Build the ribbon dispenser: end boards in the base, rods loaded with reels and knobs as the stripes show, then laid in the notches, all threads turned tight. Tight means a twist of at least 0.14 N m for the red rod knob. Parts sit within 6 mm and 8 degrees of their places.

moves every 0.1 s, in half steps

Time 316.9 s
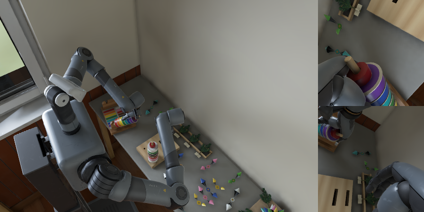C552 R509805452505599488487513598043t516517623i526576625m506577624r485577621e509767346 L447835489428569498439435454049t520487624i527420624m506423624r485429620e397739517

L481552503505500507500r500502500
L489536504
hold
Lr500497501
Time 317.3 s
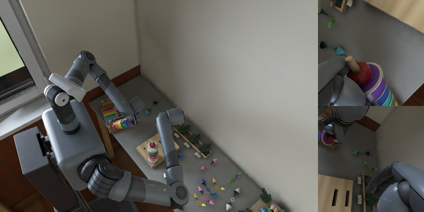C552 R509806452505599488487513598043t516517623i526576625m506577624r485577621e509767346 L445842489426567499442435452049t520487624i527420624m506423624r485431620e399744517

hold
hold
hold
L498498498r500502499
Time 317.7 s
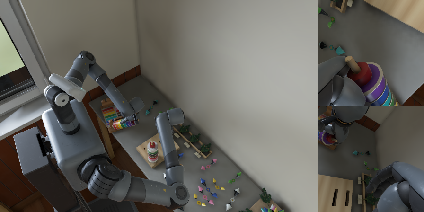C552 R509806452505599488487513598043t516517623i526576625m506577624r485577621e509767346 L445842489426567499441435452049t519487624i527420624m506423624r485428621e399744517

L501494494
L506488485500502498500e508492501
L514480476499502496500
L525476471497504491500
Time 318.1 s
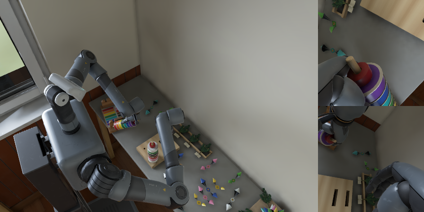C552 R509806452505599488487513598043t516517623i526576625m506577624r485577621e509767346 L448839486428569499439436453049t518487624i527420625m506422624r485430620e400743517

L534476473494504485500
L541478480491506478500
L545482487490508472500
L548486491490508470500
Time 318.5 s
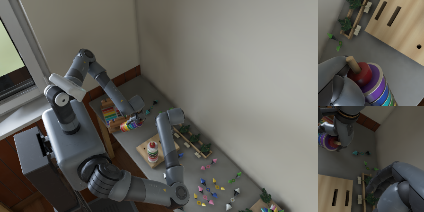C552 R509806452505599488487513598043t516517623i526576625m506577624r485577621e509767346 L457835481441581498426445460049t518487624i527420625m506422624r485430620e399741517

L548486493488508470500
L550486491489508468500
L550488491489508466500
L546488491489508466500t506459488
